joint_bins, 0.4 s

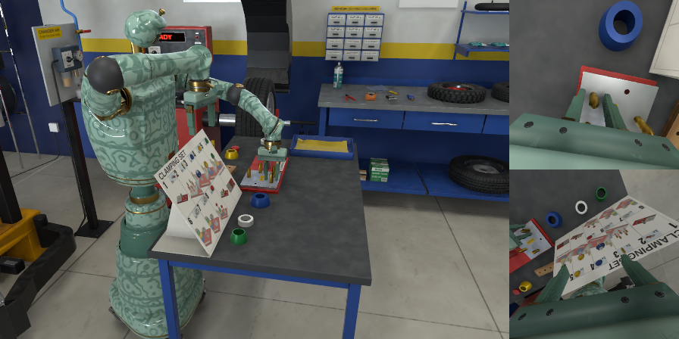R joints 136 51 -111 119 -97 108 -135, 380 -220 340, 0 0 -100, -26 -97 0, 95. L joints 81 12 -94 61 110 -81 -18, 558 47 52, 1 -17 -98, -100 -2 -1, 33. Torso joints 370. Base. Camera 817 -1324 723, -21 88 -41, 97 23 -1

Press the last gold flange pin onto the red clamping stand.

128 128 128 128 128 128 128 220 127 127 128 126 127 129 126 0 128 128 128 128
